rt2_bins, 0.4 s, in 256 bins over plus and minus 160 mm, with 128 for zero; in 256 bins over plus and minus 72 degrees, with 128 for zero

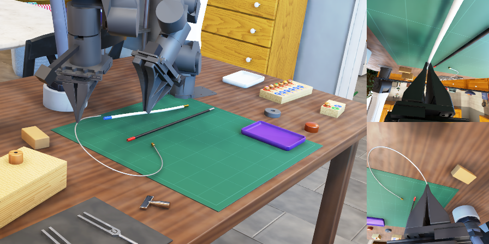R 254 -114 81, -6 11 -99, -76 -65 -2, 0. L 177 104 35, 19 -62 -76, 96 27 1, 5. Camera 1035 -569 445, -69 62 -37, 64 76 10

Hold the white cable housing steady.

0 128 128 128 128 128 128 255 127 129 131 124 128 131 255
